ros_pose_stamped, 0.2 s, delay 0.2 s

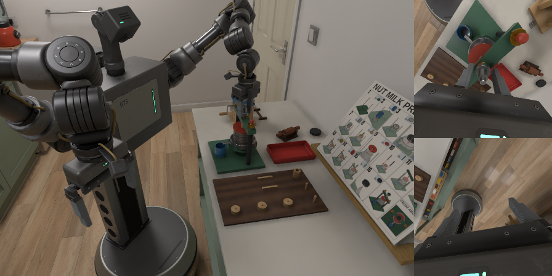R 423 -386 344, 0 0 -100, 0 -100 0, 110. L 413 293 219, 0 0 -100, 31 95 0, 41. Base. Camera 810 -619 768, -44 70 -56, 85 53 -2
right_pose: {position: {x: 0.4228, y: -0.3864, z: 0.3439}, orientation: {x: 1.000, y: 0.000, z: 0.000, w: 0.000}}
right_gripper: {position: 0.1100}
left_pose: {position: {x: 0.4127, y: 0.2931, z: 0.2192}, orientation: {x: -0.158, y: -0.987, z: 0.002, w: 0.000}}
left_gripper: {position: 0.0415}
base: {forward: 0.0000, left: 0.0000, turn_left: 0.000}

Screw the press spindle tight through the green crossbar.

right_pose: {position: {x: 0.4229, y: -0.3863, z: 0.3439}, orientation: {x: 1.000, y: 0.000, z: 0.000, w: 0.000}}
left_pose: {position: {x: 0.4127, y: 0.2932, z: 0.2188}, orientation: {x: -0.158, y: -0.987, z: 0.003, w: 0.001}}
left_gripper: {position: 0.0015}
